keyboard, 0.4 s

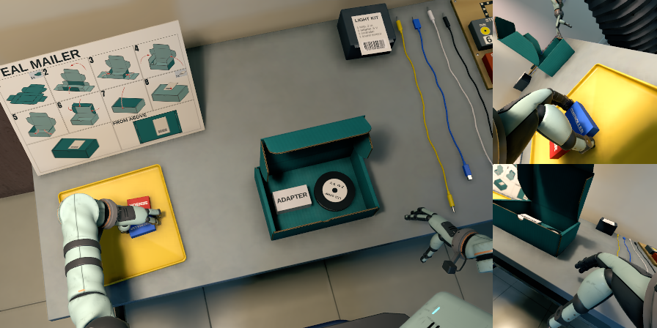R 383 1302 311, -42 90 -10, -22 1 97, 81, tips 13 -11 103, 18 89 104, 3 90 105. L -249 1327 345, 0 100 0, -95 0 -31, 58, tips 13 -7 105, 17 -81 107, 3 -75 105. Base. Camera 2143, 0 94 35, 100 0 0

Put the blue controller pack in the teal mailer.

L> d1 r6 x17 thumb 0 -1 -1 index 0 1 0 middle 0 3 -1
